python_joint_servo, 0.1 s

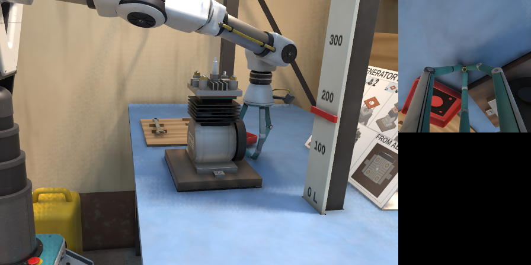R joints 91 12 -118 37 -68 71 -12, 728 -99 772, 0 0 -100, -84 -55 0, 11, tips 0 -13 199, 10 6 199, -9 6 199. Torso joints 312. Camera 443 -1052 1121, 13 95 -29, 99 -12 5
arm.servo_j([1.593, 0.214, -2.058, 0.641, -1.190, 1.245, -0.202])
arm.gripper.move(0.011)
arm.move_thumb(0.000, -0.013, 0.199)
arm.move_index(0.010, 0.006, 0.199)
arm.move_middle(-0.009, 0.006, 0.199)
torso.move(0.312)

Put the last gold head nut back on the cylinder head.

arm.servo_j([1.598, 0.215, -2.057, 0.644, -1.189, 1.249, -0.201])
arm.gripper.move(0.007)
arm.move_thumb(0.000, -0.012, 0.199)
arm.move_index(0.008, 0.006, 0.198)
arm.move_middle(-0.007, 0.005, 0.199)
